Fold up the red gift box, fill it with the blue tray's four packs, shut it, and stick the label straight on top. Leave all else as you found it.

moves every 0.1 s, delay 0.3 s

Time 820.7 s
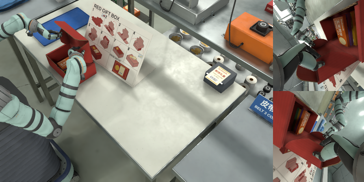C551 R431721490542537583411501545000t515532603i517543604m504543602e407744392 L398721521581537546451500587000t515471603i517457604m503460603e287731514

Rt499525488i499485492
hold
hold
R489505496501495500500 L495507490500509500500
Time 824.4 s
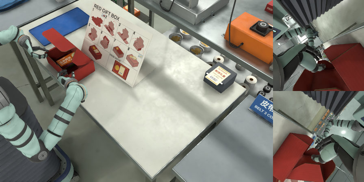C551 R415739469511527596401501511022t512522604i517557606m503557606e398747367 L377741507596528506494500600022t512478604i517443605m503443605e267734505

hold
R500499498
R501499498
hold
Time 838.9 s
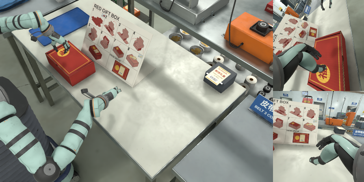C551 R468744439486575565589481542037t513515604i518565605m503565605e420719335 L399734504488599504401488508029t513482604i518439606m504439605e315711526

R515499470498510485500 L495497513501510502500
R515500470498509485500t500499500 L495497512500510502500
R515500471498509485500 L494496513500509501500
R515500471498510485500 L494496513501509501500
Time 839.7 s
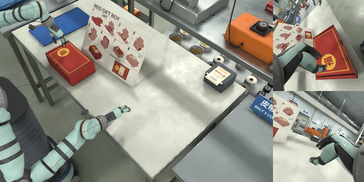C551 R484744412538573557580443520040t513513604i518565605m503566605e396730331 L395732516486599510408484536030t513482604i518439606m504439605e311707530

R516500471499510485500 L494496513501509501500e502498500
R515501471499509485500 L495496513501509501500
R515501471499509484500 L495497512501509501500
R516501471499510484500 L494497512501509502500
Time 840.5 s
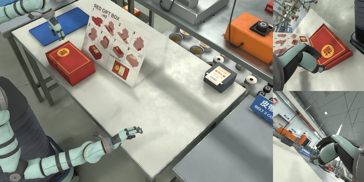C551 R500745385580546537548413505040t513513604i518565605m503566605e384744348 L391730528487598516423480560030t513482604i518439606m504439605e312703531

hold
hold
B500495505
B499486513
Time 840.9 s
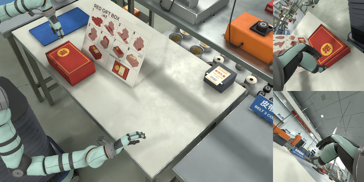C551 R503745381585541533542409503040t513513604i518565605m503566605e385745352 L391729530487598516427479565030t513482604i518439606m504439605e312702532

B498477521
B497468529
B497459538
B498451545
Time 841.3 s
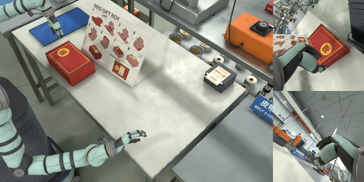C551 R504744383585541534542409504040t513513604i518565605m503566605e388745351 L389730530487598516425480563030t513482604i518439606m504439605e312702530

B498445550
B497440555
B497436559
B498434561
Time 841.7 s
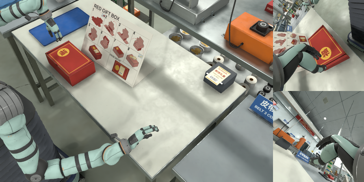C551 R519745390580541543541409509040t513513604i518565605m503566605e406745346 L388729523485598514419479554030t513482604i518439606m504439605e311702515

B498432562
B497433562
B497435561
B498438558
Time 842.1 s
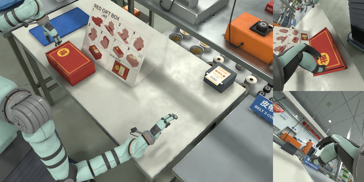C551 R537745403573541555540409515040t513513604i518565605m503566605e436745342 L388729514483598512411479541030t513482604i518439606m504439605e313702491

B498442553
B497448547
B497456541
B498464534
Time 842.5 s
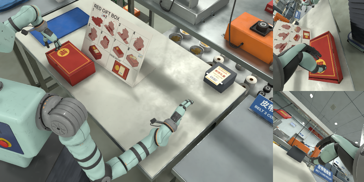C551 R559745425560541569536409523040t513513604i518565605m503566605e468745344 L389729503480598508405479522030t513482604i518439606m504439605e319702468

B498472526
B499481517
B500491508
hold
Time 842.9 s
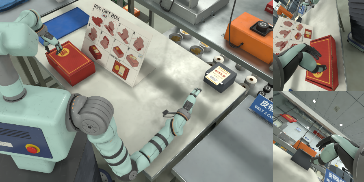C551 R569746439551541576533410527040t513513604i518565605m503566605e490745348 L391729496479598506403479510030t513482604i518439606m504439605e326702452

hold
hold
hold
hold
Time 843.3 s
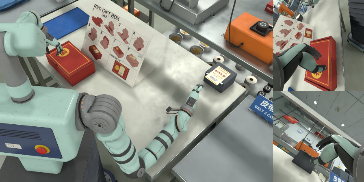C551 R572745445548541578532409528040t513513604i518565605m503566605e495745350 L392729495479598505402479506030t513482604i518439606m504439605e328702448

hold
hold
hold
R508499508
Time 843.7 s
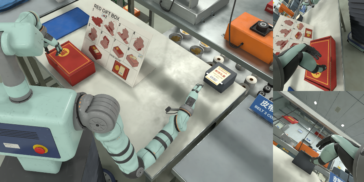C551 R571745445548541578532409528040t513513604i518565605m503566605e495745350 L392729494479598505402479506030t513482604i518439606m504439605e328702448

R518502516
R522503519
R522502520
R521502519
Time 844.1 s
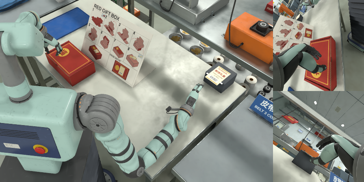C551 R573745447548541578531409528040t513513604i518565605m503566605e497745352 L391729494479598505402479506030t513482604i518439606m504439605e328702448

R519501517500501500500
R512499510
hold
R499498499
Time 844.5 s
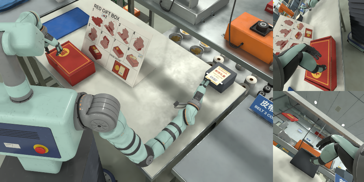C551 R582747455548541578531409528040t513513604i518565605m503566605e506743362 L392729495479598505402479506030t513482604i518439606m504439605e328702448

hold
R500498500t500503500i500497500m500497500
R503498503t500505500i500495500m500495500
R507498507i500495500m500495500
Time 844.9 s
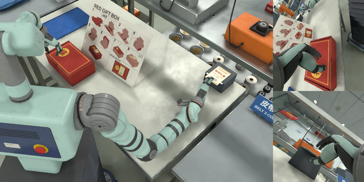C551 R586748458548541578532409528040t513513604i518565605m503566605e508742366 L392729495479598505402479506030t513482604i518439606m504439605e328702448

R509499509t500504500i500495500m500495500
R510499508t500504500i500495500m500495500
R510499508t500504500i500495500m500495500
R508499507t500504500i500494500m500495500
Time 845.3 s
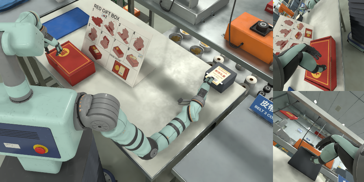C551 R587748460548541578532409528033t513516604i518562605m503562605e509741368 L392729494479598505402479506030t513482604i518439606m504439605e328702448

R504498504t500504500i500494500m500495500
Rt500504500i500494500m500495500
Rt500504500i500494500m500495500
Rt500504500i500494500m500495500
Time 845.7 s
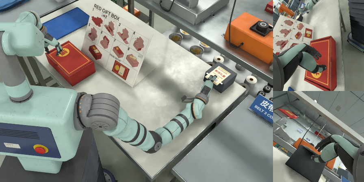C551 R592748464548541578532409528022t513521604i518555606m503556605e513738374 L392729495479598505402479506030t513482604i518439606m504439605e328702448

Rt500505500i500494500m500495500
Rt500505500i500494500m500495500
Rt500505500m500494500
Rt500505500
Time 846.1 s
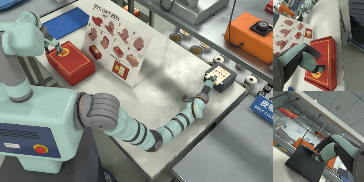C551 R593748465548541578532409528010t513526605i518548606m503549605e514738374 L392729494479598505402479506030t513482604i518439606m504439605e328702448

Rt500505500m500500499
Rt500504499i500496499m500497499
R500498500t500508497i500493498m501496498
R499492499t501511495i499490496m501494497
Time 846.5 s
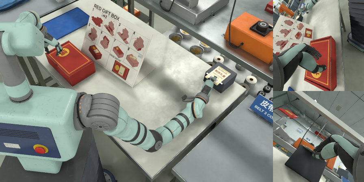C551 R593748464548541578532409528001t513530605i518543606m503545606e514738374 L392729494479598505402479506030t513482604i518439606m504439605e328702448

R497486497
R494480495t501511496m500496498
R492476493i499494498
R492474493
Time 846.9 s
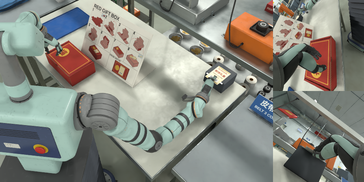C551 R593746465548541578532409528000t513532604i518540605m504543605e514738374 L392729495479598505402479506030t513482604i518439606m504439605e328702448

R492473493m500498499
R491472492
R489470490
R487468487
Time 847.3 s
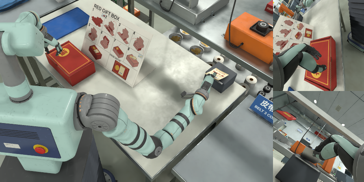C551 R590737462548541577532409528000t513532604i518540605m504543605e513739368 L392729494479598505402479506030t513482604i518439606m504439605e328702448

R486469487
R490480492
R496492497
hold
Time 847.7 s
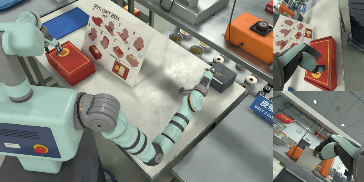C551 R585724457548541577532410528000t513533604i518540605m504543605e514738360 L392729495479598505402479506030t513482604i518439606m504439605e328702448

hold
hold
hold
B500502498
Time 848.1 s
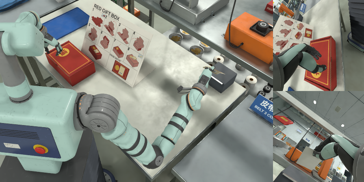C551 R583721456548541577532409528000t513533604i518540605m504543605e514738357 L392729495479598505402479506030t513482604i518439606m504439605e328702448

B501508493
B502517485
B503526477
B504534470
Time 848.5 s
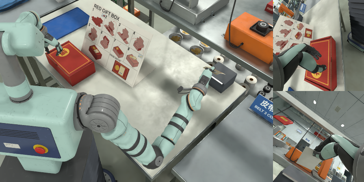C551 R584721455548541577532409528000t513533604i518540605m504543605e514738357 L392729495479598505402479507030t513482604i518439606m504439605e328702449

B505542463
Rt503510496i499493497 B506549456
B507555451
B508560447
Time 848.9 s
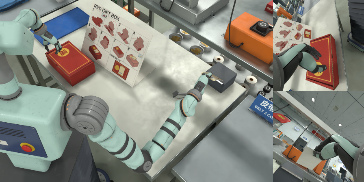C551 R578721445554541573534409525000t513533604i518540605m504543605e502738353 L390729499480598506403479514030t513482604i518439606m504439605e323702456

B509563444
B509566441
B509568439
B510568439
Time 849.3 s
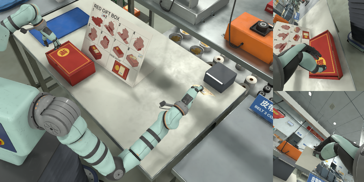C551 R564721425565541564537409520000t513533604i518541605m504543605e477738346 L387729507481598509407479529030t513482604i518439606m504439605e315702475

B510567440
B509565442
B509562445
B508558449
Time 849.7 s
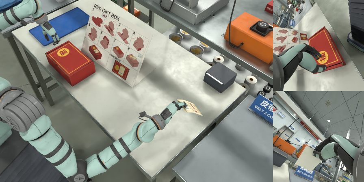C551 R544721404576541551540409512000t513533604i518541605m504543605e445738342 L385729518483598513414479546030t513482604i518439606m504439605e309702499

B507552454
B506546459
B504538465
B503530473
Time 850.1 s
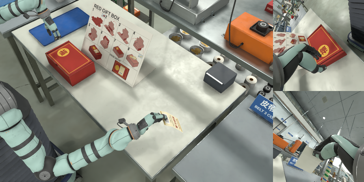C551 R524721390583541538542409506000t514533604i518541605m504543605e414738345 L385729528486598515422479559030t513482604i518439606m504439605e307702522

B503522480
B502514488
hold
hold
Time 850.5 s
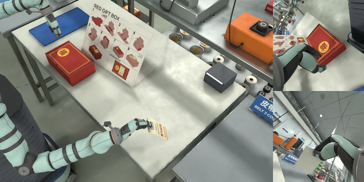C551 R510721382587541529542409502000t514533604i518541605m504543605e395738349 L386729534487598516429479567030t513482604i518439606m504439605e308702537

hold
hold
hold
Rt501509497i499491496
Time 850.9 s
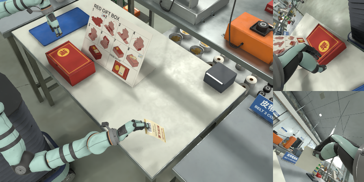C551 R509721382587541528542409501000t514533604i518541605m504543605e392738350 L387729535487598517429479568030t513482604i518439606m504439605e309702540

hold
hold
hold
R487499515500497499500 L499499499
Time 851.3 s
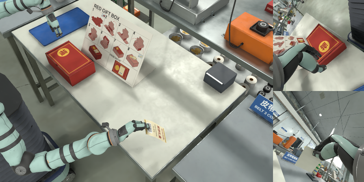C551 R509721381587541528542409501000t514533604i519540605m504543605e392738350 L387729534487598517429479568030t513482604i518439606m504439605e309702540

R475500532501495499500 L500500498
R471500537501494499500
R471500537501493498500 L500500499
R471500537501493498500 L500500498
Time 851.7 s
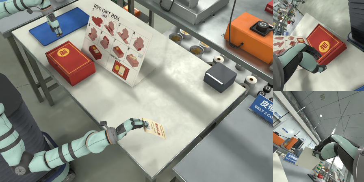C551 R507721384586541530542409502000t514532604i520540605m503543605e390739351 L387729534487598517429479568030t513482604i518439606m504439605e309702540

R471500537501493499500 L500499497
R471500537501493499500 L500499498500499500500
R471499537501493498500 L501500498
R472499536501493498500
